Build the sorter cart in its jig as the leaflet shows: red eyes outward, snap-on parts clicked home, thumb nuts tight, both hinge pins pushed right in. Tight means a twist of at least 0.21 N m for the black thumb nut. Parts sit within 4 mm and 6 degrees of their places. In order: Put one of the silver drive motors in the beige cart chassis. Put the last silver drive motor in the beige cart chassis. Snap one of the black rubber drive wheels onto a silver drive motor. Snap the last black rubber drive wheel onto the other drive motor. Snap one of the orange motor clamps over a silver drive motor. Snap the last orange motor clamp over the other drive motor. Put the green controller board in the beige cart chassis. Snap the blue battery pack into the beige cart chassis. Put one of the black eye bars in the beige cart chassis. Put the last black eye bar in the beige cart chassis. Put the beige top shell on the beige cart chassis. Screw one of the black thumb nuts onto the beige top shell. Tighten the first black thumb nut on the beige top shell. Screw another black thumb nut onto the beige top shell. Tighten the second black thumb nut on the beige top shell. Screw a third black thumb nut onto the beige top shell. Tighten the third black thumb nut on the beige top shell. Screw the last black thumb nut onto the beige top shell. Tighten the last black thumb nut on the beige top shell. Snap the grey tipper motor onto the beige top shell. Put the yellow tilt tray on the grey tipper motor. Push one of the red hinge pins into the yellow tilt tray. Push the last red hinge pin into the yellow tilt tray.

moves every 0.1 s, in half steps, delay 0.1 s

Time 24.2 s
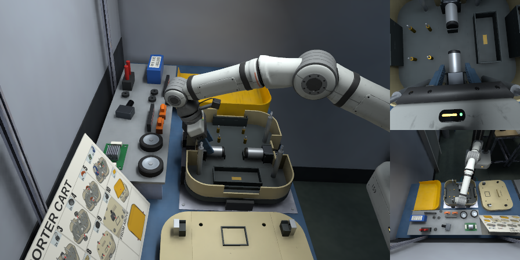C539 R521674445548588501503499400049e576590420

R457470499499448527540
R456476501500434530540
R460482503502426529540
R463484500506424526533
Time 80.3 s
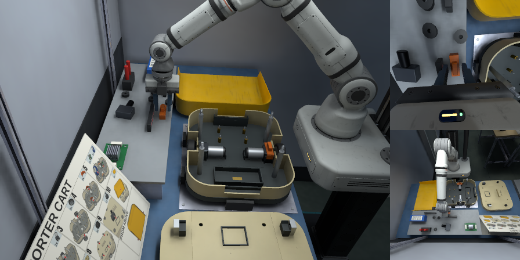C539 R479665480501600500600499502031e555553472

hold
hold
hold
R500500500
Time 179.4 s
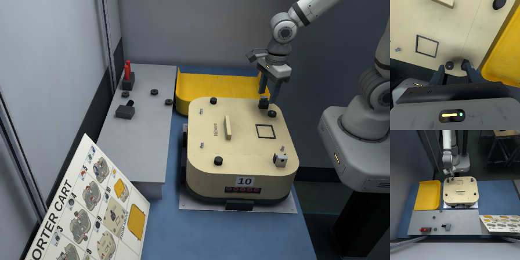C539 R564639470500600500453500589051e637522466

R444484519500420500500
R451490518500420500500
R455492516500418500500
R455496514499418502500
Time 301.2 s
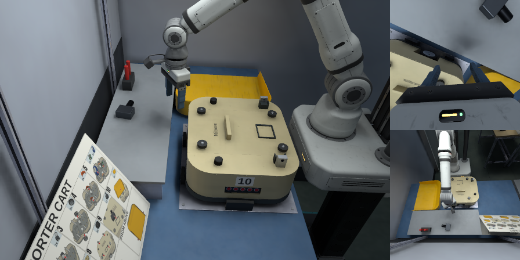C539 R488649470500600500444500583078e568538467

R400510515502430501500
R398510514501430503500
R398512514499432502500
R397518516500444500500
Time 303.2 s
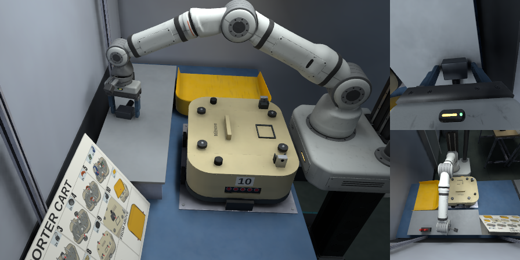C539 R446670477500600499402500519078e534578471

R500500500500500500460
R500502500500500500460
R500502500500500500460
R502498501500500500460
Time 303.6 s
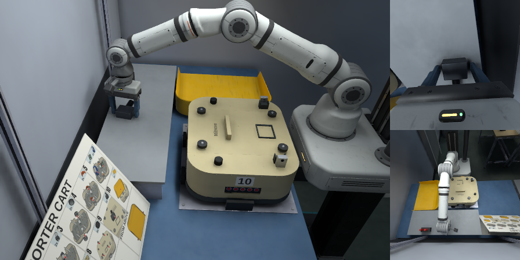C539 R446670477500600499402500519069e533579471

R502498501500500500460
R500500500500500500460
R500500500500500500490
R500496500500500500490
R503478499500500500490
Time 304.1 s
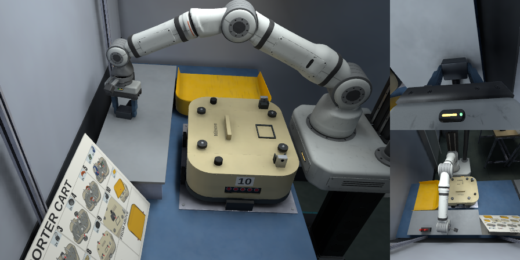C539 R446670477500600499402500519055e533579471

R511454497500498500500
R539436487500492500500
R570434477500482500500
R594440470500468500500
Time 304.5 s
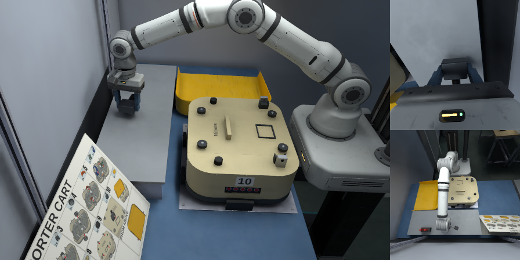C539 R451661475500600499401500515055e537572470

R608452466501456498500
R610462467501444498500
R604470469501436498500
R599474470501434498500
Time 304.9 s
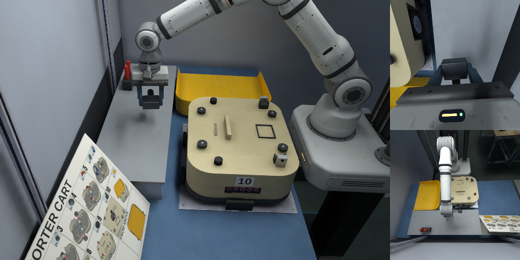C539 R473652468500600499402499481055e553550467

R591478473501438498500
R572484478501452498500
R550488484501466498500
R524494493501482498500
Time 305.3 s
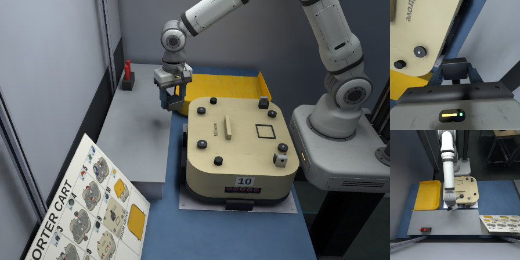C539 R490648463500600500417500445055e567539464

hold
hold
hold
hold
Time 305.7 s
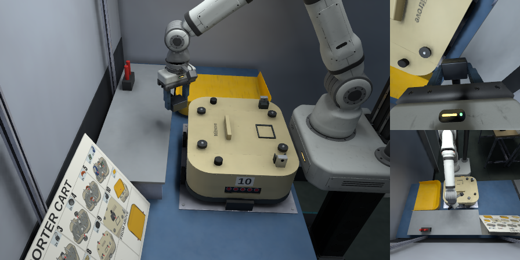C539 R492648463501600500420501440055e569537464

hold
B497500500
B486500500
B473500500
R507494499499500502500 B464500500
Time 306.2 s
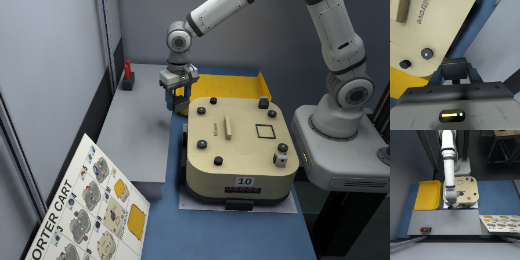C539 R495648463501600500420501441055e571537464

B461500500
B465500500
B476500500
hold
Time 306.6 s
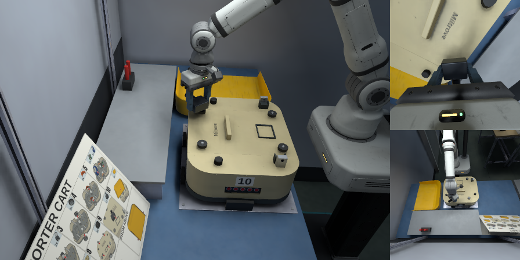C539 R511648463500600500420500441055e586537464

hold
hold
hold
hold
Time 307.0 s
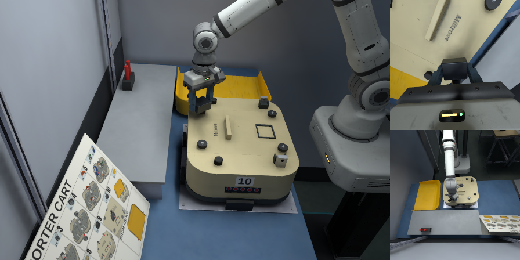C539 R512648463501600500420500441055e589537464

hold
R516496495500488500500
R536490488500474500500
R561486481500460500500
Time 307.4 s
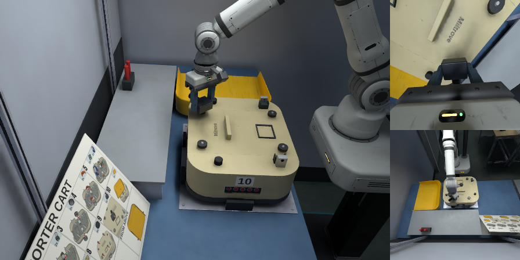C539 R514648462501600500423500436055e590537464

R577484477500448500500
R589484472500440500500
R594484470500436500500
R600486469500436500500
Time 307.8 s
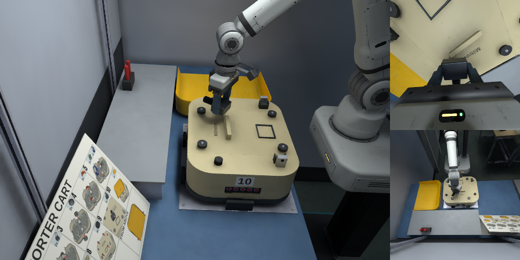C539 R530645457500600500453500412055e602530462

R603490468501440498500
R608494466501450498500
R608502466500460500500
R592516471500474500500
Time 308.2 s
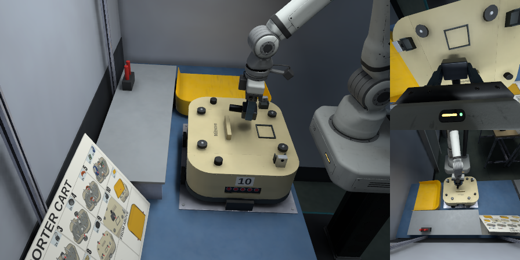C539 R552643450500600500491500400055e619524461

R569530479498486499500
R535538487499494497500
R512536495
R503522499
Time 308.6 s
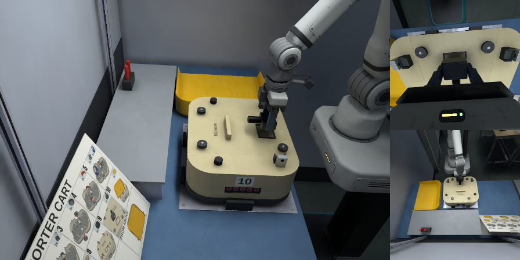C539 R564650446500600500501500400055e626522461

hold
hold
hold
hold
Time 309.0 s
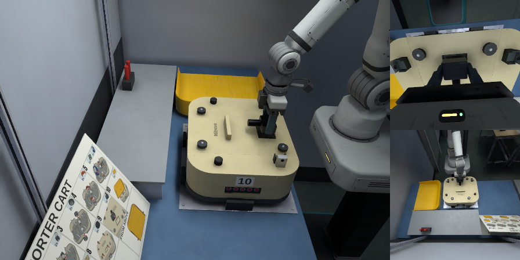C539 R564652446500600500501500400055e624523460

hold
hold
R502500501
hold
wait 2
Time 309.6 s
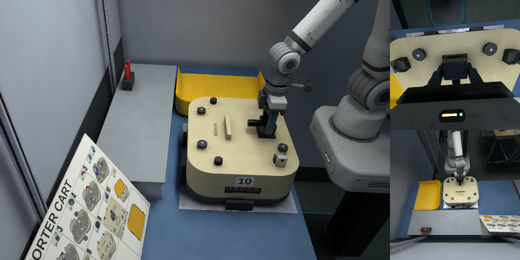C539 R564652446500600500501500400055e624523460

R499498497499500502500
R499500497
R501510498499502502500
R500520500
R500516500
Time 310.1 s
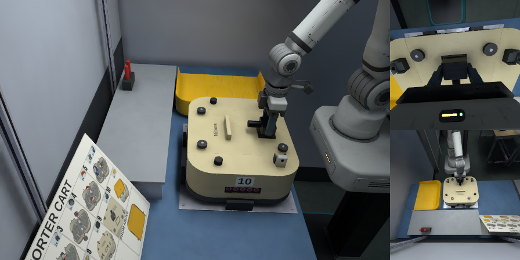C539 R564654446499600500500500400055e623523460

hold
hold
hold
R500506500
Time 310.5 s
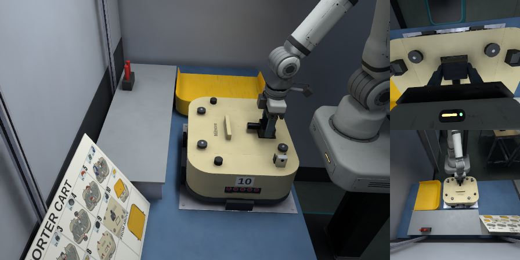C539 R564655446499600500500500400055e621524459

R500514500
R500520500
R500526500
hold
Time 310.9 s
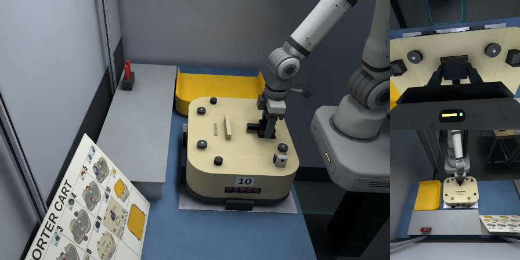C539 R564656446499600500500500400055e620524459

R500526500
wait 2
R500516500
R500506500
R500500500
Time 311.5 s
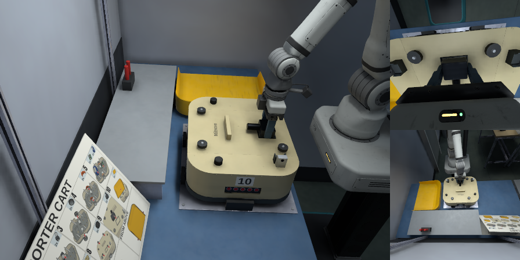C539 R564656446499600500500500400055e620524459

R500496500
hold
R502496501
hold
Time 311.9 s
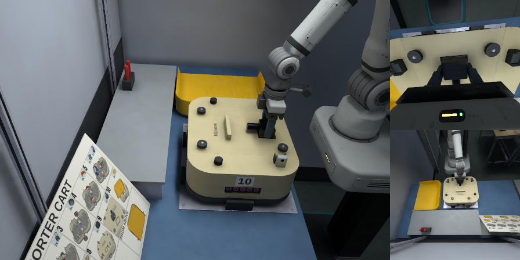C539 R564655446499600500500500400055e621524459

hold
R500492500
R500486500
hold
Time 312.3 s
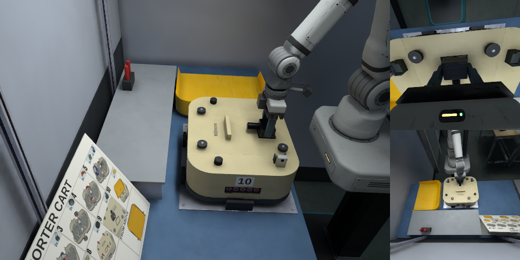C539 R564655446499600500500500400055e622523460

hold
hold
R500494500
hold
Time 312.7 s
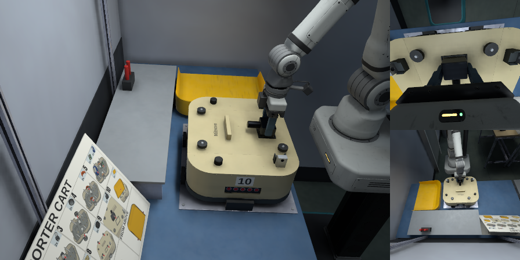C539 R564654446499600500500500400055e623523460

R500504500
R500516500
R500514500
hold
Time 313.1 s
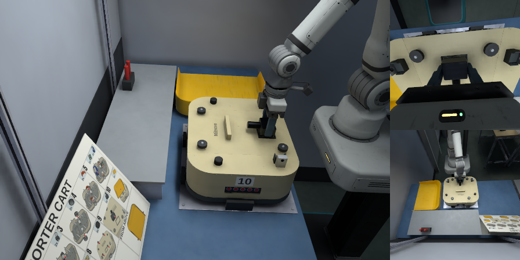C539 R564655446499600500500500400055e622523460

hold
hold
R500508500
R500518500
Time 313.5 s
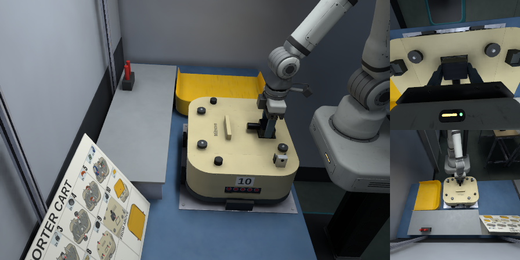C539 R564655446499600500500500400055e621524459

R500524500
R500532500
R500534500
hold
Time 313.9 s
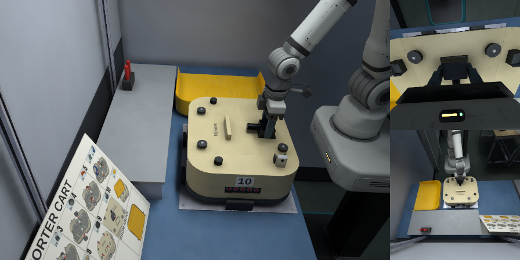C539 R564656446499600500500500400055e619524459

hold
R500520500
R500508500
R500500500
R500496500
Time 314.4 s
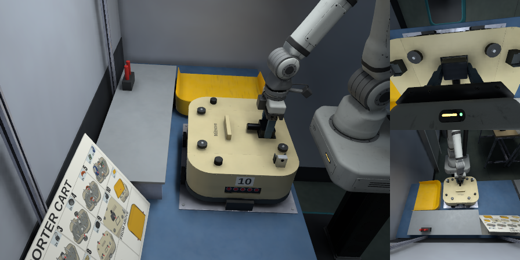C539 R564656446499600500500500400055e620524459

R500496500
hold
hold
hold
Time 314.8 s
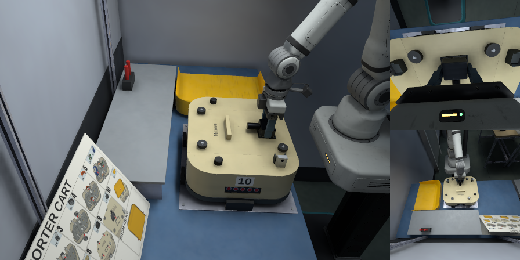C539 R564655446499600500500500400055e621524459

R500502500
R500506500
hold
hold
R500506500500500500515
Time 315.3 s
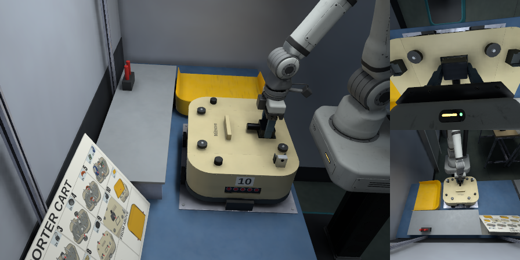C539 R564656446500600500500500400055e620524459

hold
R500504500
hold
R500498500
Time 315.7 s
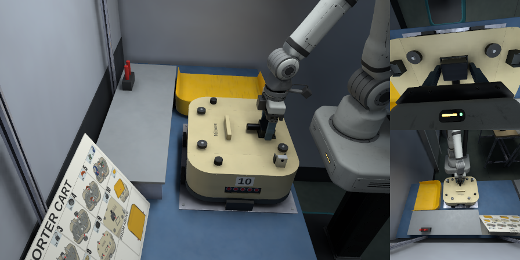C539 R564656446500600500500500400070e620524459

R502484501
R502468501
R500460500
R500462500
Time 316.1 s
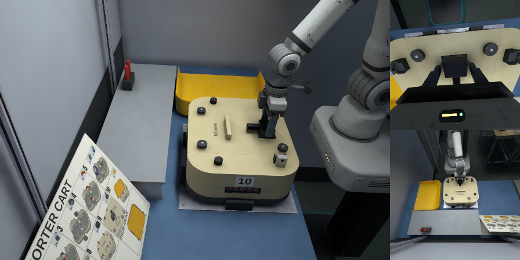C539 R564652446500600500500500400070e623523460

R500476500
hold
R500500500
R498502499500500500460
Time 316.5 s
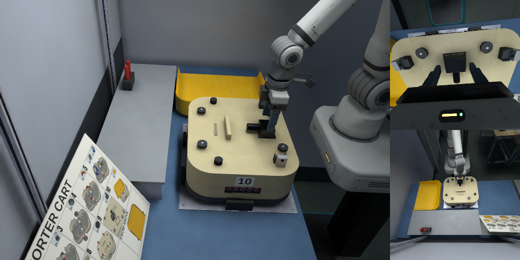C539 R564648446499600499500499400070e628522461

R500500500500500500460
R500500500500500500460
R500500500500500500460
R500500500500500500460
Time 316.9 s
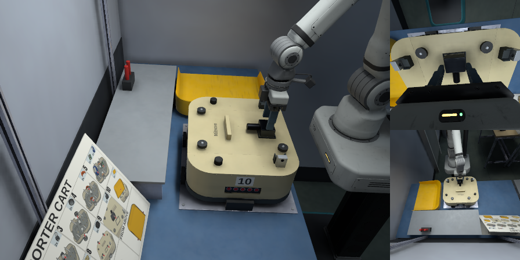C539 R564648446499600499500499400049e628522461

hold
hold
hold
hold
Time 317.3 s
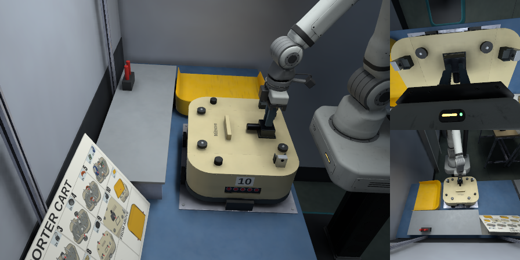C539 R564648446499600499500499400014e628522461

hold
R500502500
R500510500
R500520500
R500524500
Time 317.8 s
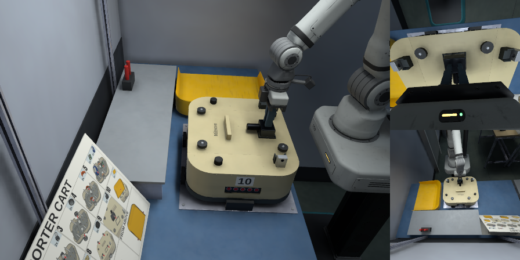C539 R564649446499600500500500400013e627522461

R500526500
R498536499
R498544499
R498546499
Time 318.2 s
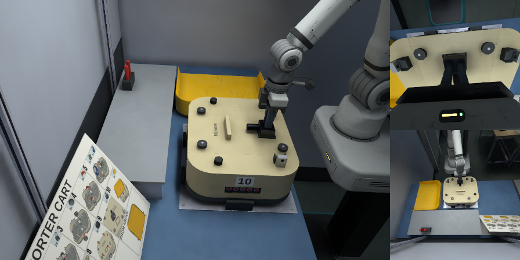C539 R564650446499600500500500400013e625522460

R494502499
hold
hold
hold
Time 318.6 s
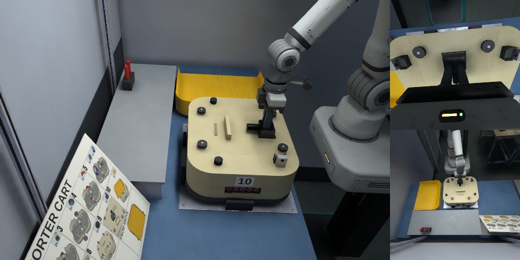C539 R563650446500600500500500400013e625523460

hold
R502500501
hold
R503502499
R506508501
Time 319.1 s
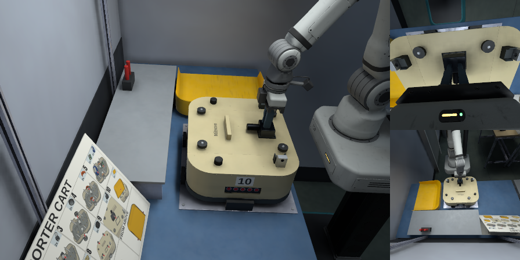C539 R563650446499600500500500400013e625523460

R508506502
R508492502501500498500
R508484502501500498540
R503486499500500500540
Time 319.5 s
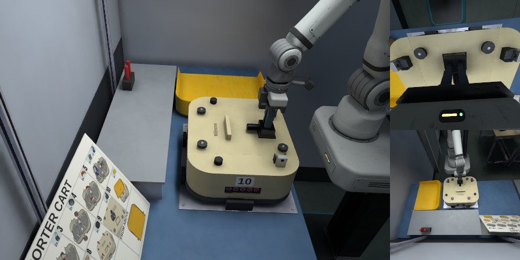C539 R564649446499600500500500400013e626523461

R500494500500500500540
R498500499500500500540
R500500500500500500537
hold
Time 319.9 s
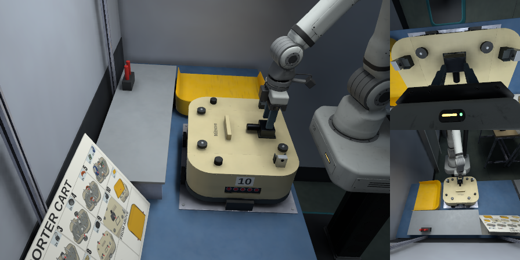C539 R564648446499600500501500400047e628522461

hold
hold
hold
hold
R500506500
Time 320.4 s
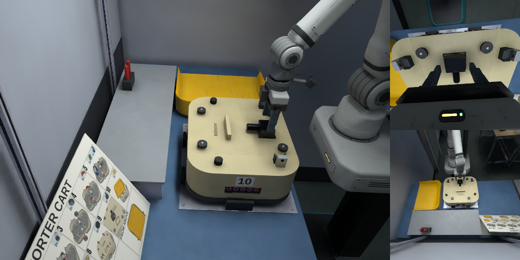C539 R564648446499600500501500400070e628522461

R500520500
R500532500
R500534500
R500528500
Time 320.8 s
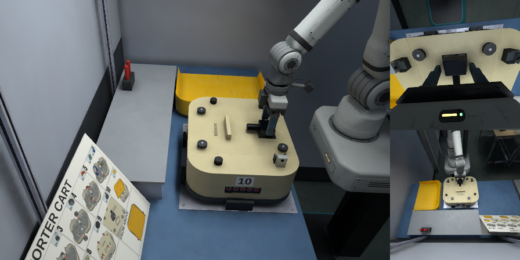C539 R564652446500600500501500400070e624523460

hold
R500504500
hold
R500500500500500500460
R500500500500500500460
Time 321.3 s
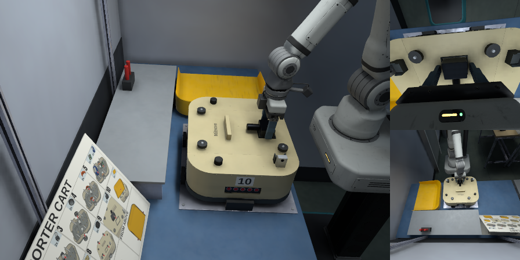C539 R564655446499600500501500400070e621524459

R500500500500500500460
R500500500500500500460
R500500500500500500490
R500500500500500500490
